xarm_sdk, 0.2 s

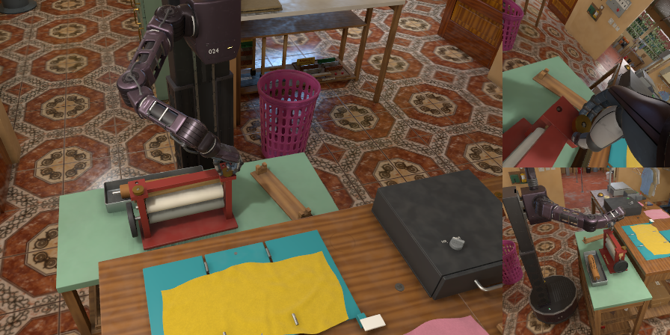R 551 -179 215, 0 1 -100, 7 100 1, 25, tips 13 20 104, 20 57 105, 5 58 106, -9 34 55, -18 33 49. Base. Camera 1430 -571 1080, -66 35 -66, 46 89 2
arm.set_servo_cartesian([551.0, -178.7, 215.0, 179.5, 0.0, 175.8])
arm.set_gripper_position(260)
arm.move_thumb(12.9, 20.2, 104.3)
arm.move_index(20.1, 57.2, 105.4)
arm.move_middle(5.1, 57.7, 105.7)
arm.move_ring(-8.5, 33.9, 54.8)
arm.move_little(-17.7, 32.9, 49.5)
base.move(0.0, 0.0, 0.0)

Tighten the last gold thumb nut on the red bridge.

arm.set_servo_cartesian([551.2, -178.9, 214.9, 179.5, -0.1, 174.8])
arm.set_gripper_position(89)
arm.move_thumb(14.8, 44.0, 96.7)
arm.move_index(18.3, 47.5, 102.8)
arm.move_middle(4.5, 45.0, 100.8)
arm.move_ring(-8.6, 33.9, 52.3)
arm.move_little(-17.2, 32.9, 47.5)
base.move(0.1, 0.0, 0.0)
